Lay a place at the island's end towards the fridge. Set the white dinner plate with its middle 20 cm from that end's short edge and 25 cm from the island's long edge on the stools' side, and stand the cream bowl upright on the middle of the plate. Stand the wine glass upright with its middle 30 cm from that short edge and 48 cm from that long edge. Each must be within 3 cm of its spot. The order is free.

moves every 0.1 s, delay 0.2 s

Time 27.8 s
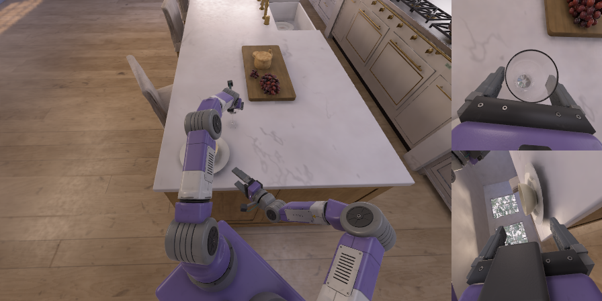C556 R510697350435521573514598484094e588628280 L510689454511579560598500482088e482614352

L500500500500500500494
hold
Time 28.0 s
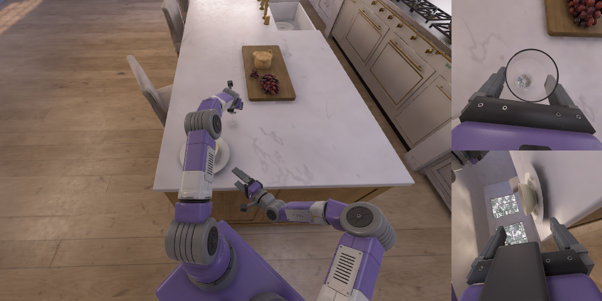C556 R510697350435521573514598484094e588628280 L510689453511579560598500482082e482614352

L500500500500500500494
hold
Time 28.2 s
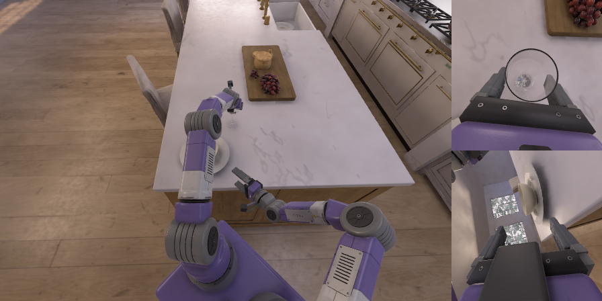C556 R510697350435521573514598484094e588628280 L510689453511579560598500482079e482614352

L500498500
L500491501
L500483501
L500481500
